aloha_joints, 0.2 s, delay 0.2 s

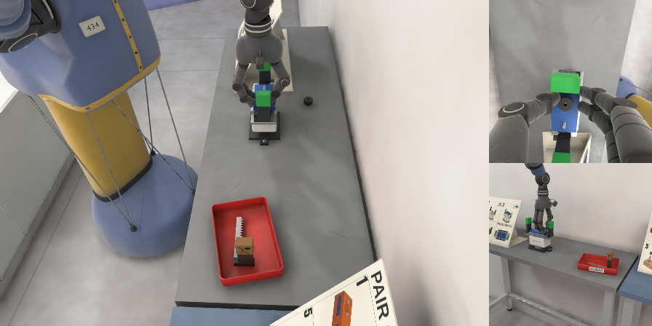R joints 128 16 -118 110 -63 28 -30, 682 21 140, 1 0 -100, -86 -52 0, 31, tips 0 -30 177, 15 23 178, -15 23 178. Torso joints 564. Camera 1112 -633 719, -42 55 -73, 83 56 -5
[2.229, 0.284, -2.051, 1.917, -1.100, 0.490, -0.515, 0.20, 0.000, -0.030, 0.177, 0.015, 0.023, 0.178, -0.015, 0.023, 0.178, 0.564]

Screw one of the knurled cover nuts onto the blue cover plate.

[2.239, 0.255, -2.076, 1.888, -1.077, 0.513, -0.697, 0.17, 0.000, -0.025, 0.177, 0.015, 0.023, 0.178, -0.015, 0.024, 0.178, 0.565]
